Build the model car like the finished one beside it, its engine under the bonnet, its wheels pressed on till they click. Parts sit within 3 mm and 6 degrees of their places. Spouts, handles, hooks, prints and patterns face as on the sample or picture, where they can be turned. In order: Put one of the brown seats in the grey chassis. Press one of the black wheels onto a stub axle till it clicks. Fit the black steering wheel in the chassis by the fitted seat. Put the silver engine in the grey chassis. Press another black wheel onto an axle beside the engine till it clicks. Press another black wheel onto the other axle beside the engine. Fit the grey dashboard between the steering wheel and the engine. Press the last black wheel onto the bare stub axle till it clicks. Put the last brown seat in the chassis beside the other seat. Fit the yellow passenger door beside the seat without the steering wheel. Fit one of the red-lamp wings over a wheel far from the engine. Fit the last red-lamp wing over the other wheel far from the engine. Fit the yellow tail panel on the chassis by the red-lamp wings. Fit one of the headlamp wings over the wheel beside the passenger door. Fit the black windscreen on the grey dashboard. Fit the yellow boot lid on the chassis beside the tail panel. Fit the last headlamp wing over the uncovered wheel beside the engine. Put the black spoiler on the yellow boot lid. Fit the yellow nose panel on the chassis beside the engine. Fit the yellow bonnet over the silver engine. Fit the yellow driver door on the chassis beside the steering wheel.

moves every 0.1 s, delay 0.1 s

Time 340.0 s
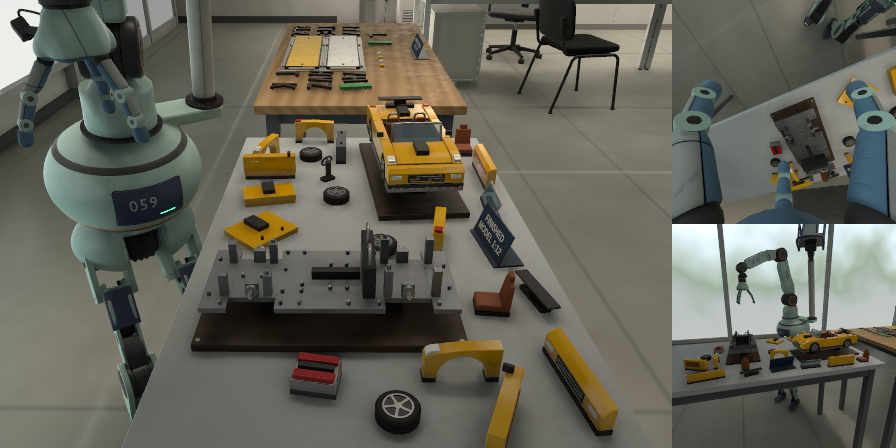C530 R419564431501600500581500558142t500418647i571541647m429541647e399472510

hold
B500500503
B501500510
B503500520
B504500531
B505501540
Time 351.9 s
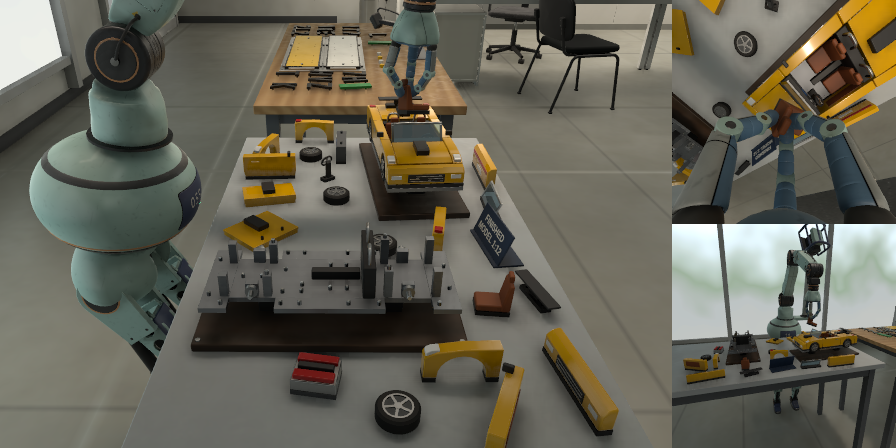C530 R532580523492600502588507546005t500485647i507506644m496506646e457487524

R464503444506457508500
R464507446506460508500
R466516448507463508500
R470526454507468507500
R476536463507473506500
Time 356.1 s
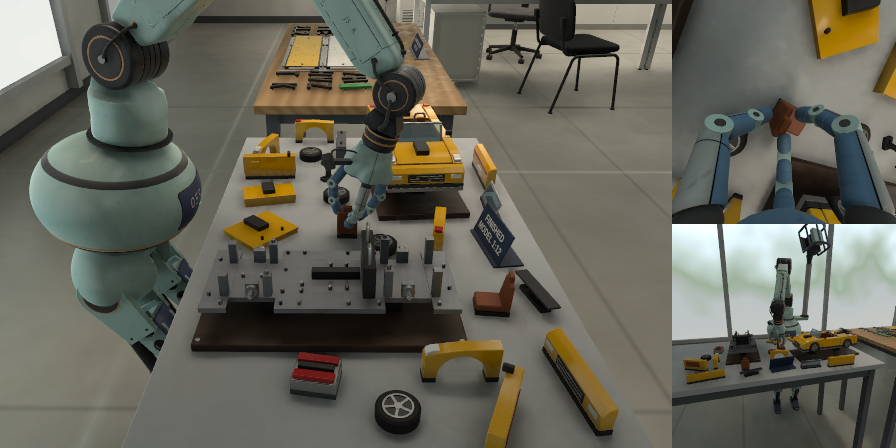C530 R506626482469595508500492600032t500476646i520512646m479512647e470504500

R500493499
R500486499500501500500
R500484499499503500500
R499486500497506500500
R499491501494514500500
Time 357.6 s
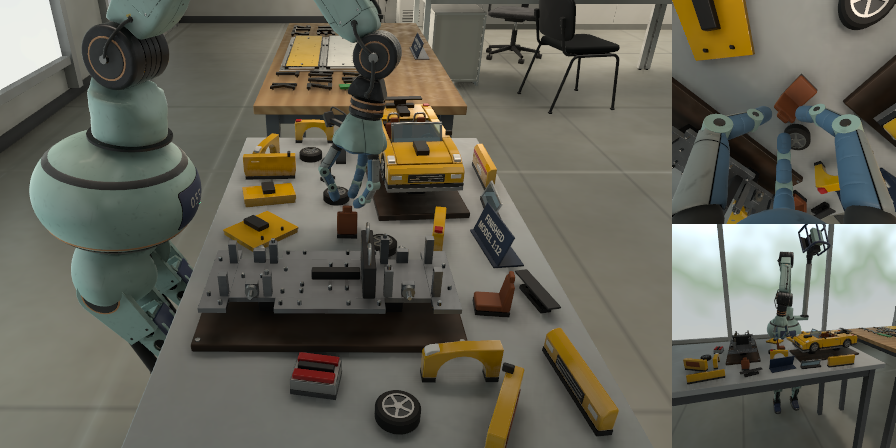C530 R505616482483598492598517508033t500476646i521512646m479512647e460492507

R499497501489545490500
R499496501490544489500
R498497502490545488500
R499497502491545488500
R499497502492544487500
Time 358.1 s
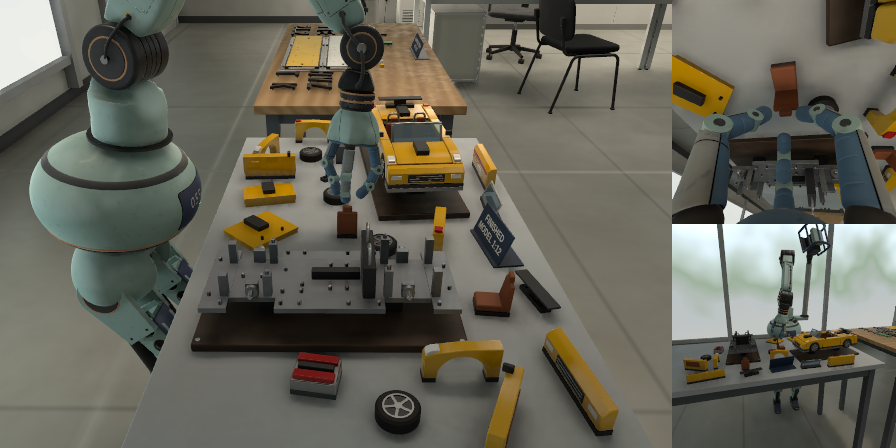C530 R505614482492598482572493431033t500476646i521512646m479512647e456488510

R498497501493542487500
R498497501495537488500
R499499501496531489500
R499502501497523492500
R500505501498514495500
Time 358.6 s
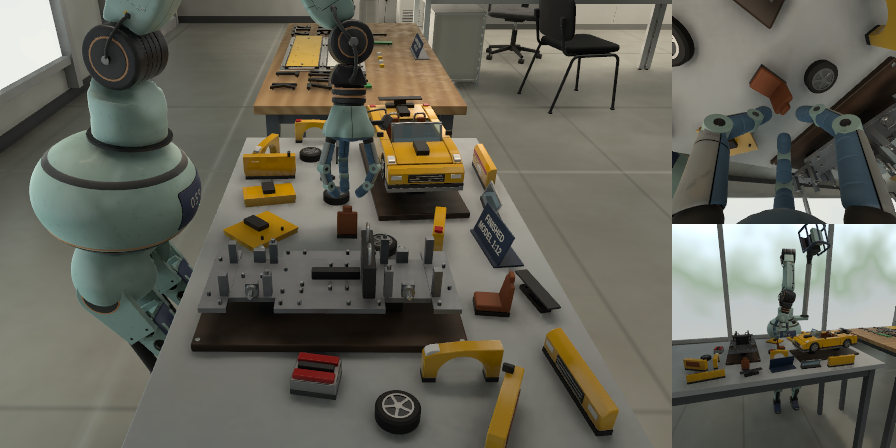C530 R504613483499597475509476403033t500476646i521512646m479512647e452485513

R500507501499507498500
R500504500500502499500
hold
hold
hold
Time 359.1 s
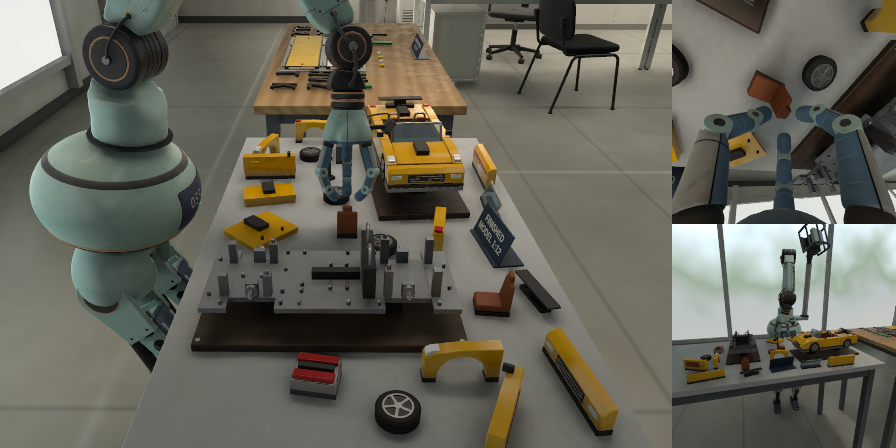C530 R504615483500597474499474403033t500476646i521512646m479512647e453486513

hold
R501507500
R501514500500501500500t500506500i495498500m505497500
R501515500t500501499i498499499m502499499
R501511500t500506498i492496497m508495497
R500506500t500504500i496498500m504497500
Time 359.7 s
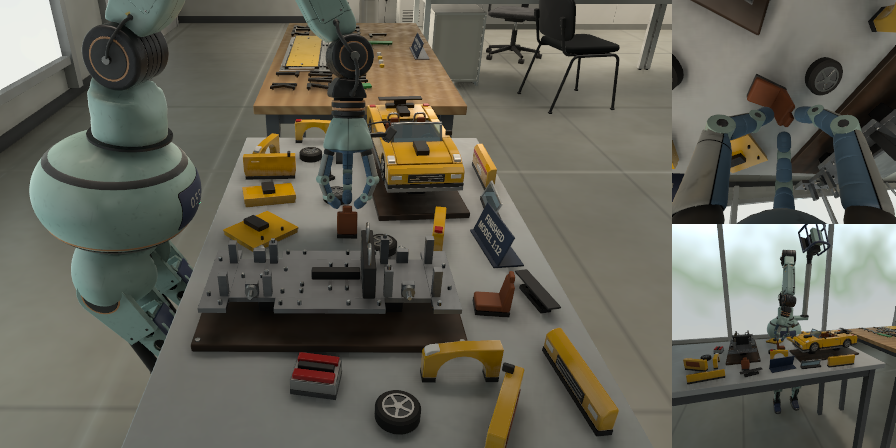C530 R505620483500597474498474403027t500479646i519511646m481511647e456488512

Rt500503501i498499501m503498501
Rt500502501i503502501m497502501
Rt500504501i503502501
hold
Rt500505500
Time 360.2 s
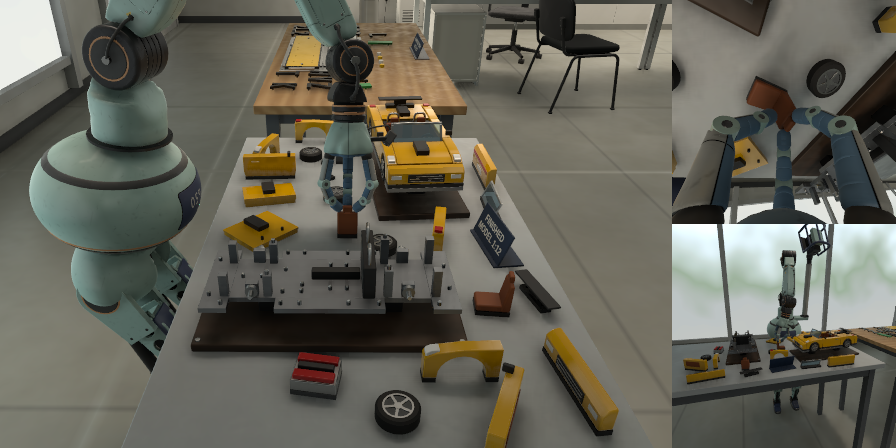C530 R505621483500597474498474403022t500483646i517510646m483510646e457489512

Rt500505500
Rt500505500
Rt500505500
Rt500505499
Rt500506499
